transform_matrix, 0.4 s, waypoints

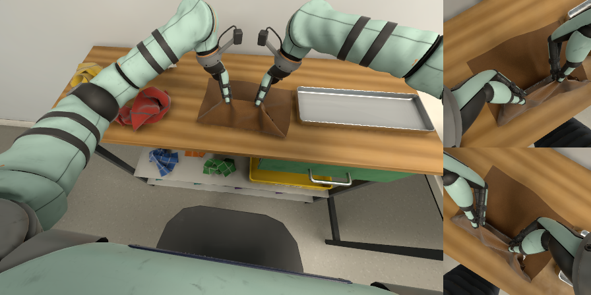R 491 -39 915, -69 33 -64, 68 1 -73, 0, tips 12 34 105, 17 41 105, 4 39 106. L 491 48 914, -69 -35 -64, -68 0 73, 0, tips 11 -35 106, 22 -39 105, 4 -40 106. Base. Head 8 55. Camera 147 10 1313, 43 8 -90, 14 -99 -2
right matrix: 0.234 0.680 -0.695 0.491 0.945 0.010 0.328 -0.039 0.230 -0.733 -0.640 0.915; gripper: 0.000; thumb: 0.012 0.034 0.105; index: 0.017 0.041 0.105; middle: 0.004 0.039 0.106
left matrix: 0.263 -0.678 -0.686 0.491 -0.935 -0.004 -0.354 0.048 0.237 0.735 -0.636 0.914; gripper: 0.000; thumb: 0.011 -0.035 0.106; index: 0.022 -0.039 0.105; middle: 0.004 -0.040 0.106
base: 0.000 0.000 0.000
head: 0.138 0.960

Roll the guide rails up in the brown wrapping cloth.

right matrix: 0.235 0.682 -0.692 0.504 0.945 0.008 0.328 -0.039 0.230 -0.731 -0.643 0.897; thumb: 0.014 0.051 0.099; index: 0.016 0.031 0.101; middle: 0.004 0.034 0.103
left matrix: 0.263 -0.681 -0.683 0.504 -0.935 -0.006 -0.354 0.048 0.238 0.732 -0.639 0.896; thumb: 0.014 -0.055 0.099; index: 0.017 -0.030 0.100; middle: 0.004 -0.033 0.103
head: 0.141 0.960
